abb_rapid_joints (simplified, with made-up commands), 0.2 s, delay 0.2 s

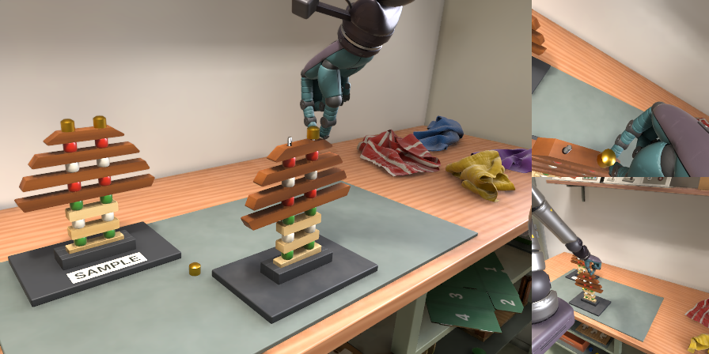R joints -55 26 -46 128 -1 0 34, 469 59 245, 0 0 -100, 97 -26 0, 0, tips 12 37 123, 19 54 124, 7 45 70, -10 42 62, -22 41 56. Torso joints 852. Base. Camera 29 537 394, 71 -62 -33, -64 -77 4
MoveAbsJ [-54.7,26.3,-46.3,128.3,-1.4,0.4,33.6], v10, fine, tool0;
g_MoveTo 0.0;
Set_thumb [12.4,36.6,123.0];
Set_index [19.4,54.3,124.0];
Set_middle [6.7,44.6,69.5];
Set_ring [-10.0,42.4,61.7];
Set_little [-22.1,40.8,56.2];
Set_torso [851.7];
Set_base [0.0,0.0,0.0];

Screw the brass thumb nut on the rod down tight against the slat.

MoveAbsJ [-54.8,26.3,-46.4,128.3,-1.3,0.5,33.6], v10, fine, tool0;
g_MoveTo 8.4;
Set_thumb [16.8,28.3,124.3];
Set_index [15.5,62.9,125.2];
Set_middle [6.7,44.5,68.7];
Set_little [-21.9,40.9,56.4];
Set_base [0.0,0.2,0.0];
